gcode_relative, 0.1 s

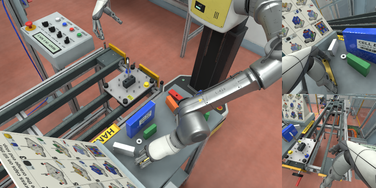R 564 -228 173, -25 46 -85, 96 -1 -29, 104, tips 9 -10 133, 25 112 135, 7 113 135, -11 113 131. L 786 331 17, -4 -19 -98, -96 27 -1, 95, tips 10 4 135, 25 -96 137, 6 -117 134, -13 -105 132. Base. Camera 1049 573 815, -41 -48 -78, -77 64 0

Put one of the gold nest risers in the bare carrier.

T1 G91 G1 X0.4 Y0.1 Z-0.2
T2 G91 G1 X-0.1 Y-0.1 Z6.0 A0.3 B0.4 C0.0 S79.4
